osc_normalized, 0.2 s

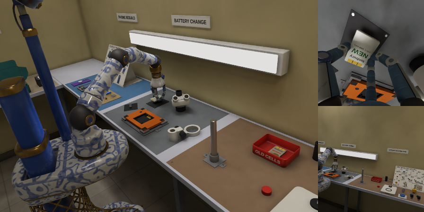R 503 396 43, -1 0 -100, 36 -93 -1, 30, tips 0 -57 146, 5 3 146, -5 3 146. Base. Camera 191 -1007 715, 19 87 -45, 96 -27 -12

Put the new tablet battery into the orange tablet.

[-0.015, -0.014, 0.108, 0.095, -0.018, 0.219, 0.50, 0.000, 0.000, 0.000, 0.000, 0.000, 0.000, 0.000, 0.000, 0.000, 0.000, 0.000, 0.000]
